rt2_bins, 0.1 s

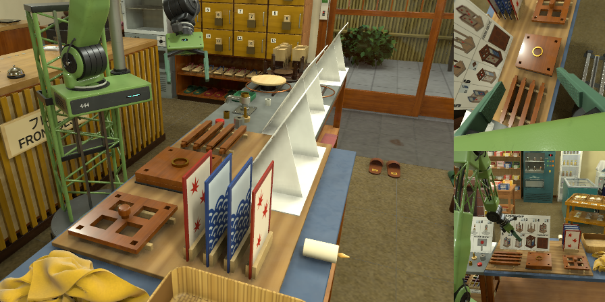R 659 107 254, 54 -28 -79, -51 -86 -4, 104. Base. Camera 1645 -513 566, -71 56 -43, 61 79 1

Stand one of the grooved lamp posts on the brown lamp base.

0 129 129 126 128 129 128 98 128 128 128
